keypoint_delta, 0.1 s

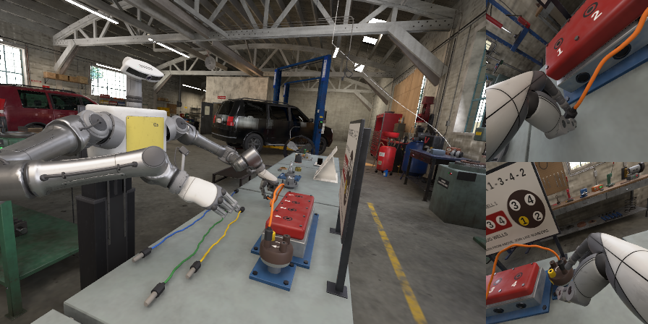R -20 253 653, 54 61 58, 75 -3 -67, 22, tips 14 24 134, 16 78 135, 7 47 80, -11 44 71. L 161 391 1177, 0 98 22, -99 -3 14, 5, tips 16 -35 134, 17 -62 135, 7 -48 68, -11 -46 60. Base. Camera 461, 1 18 98, 100 -8 0

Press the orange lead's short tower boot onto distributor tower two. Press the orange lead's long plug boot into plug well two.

R500500500503500497497500503t500500500i500500500m500500500r500500500 L514466495498505461488505462t501485495i502514494m500500500r500500500 B500500500
